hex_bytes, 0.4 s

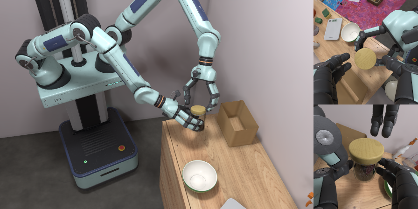R 198 943 833, 88 43 -20, -3 -37 -93, 62, tips 0 -45 176, 15 39 178, -15 39 178. L 204 868 867, -11 86 -49, -80 22 55, 88, tips 0 57 177, 15 -54 178, -15 -54 178. Camera 1103, 1 71 70, 100 -2 0

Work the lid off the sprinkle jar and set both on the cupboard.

8007FF800800800800B008008008008008008008008008007E08058D18008008008288007B1800800849800800849800
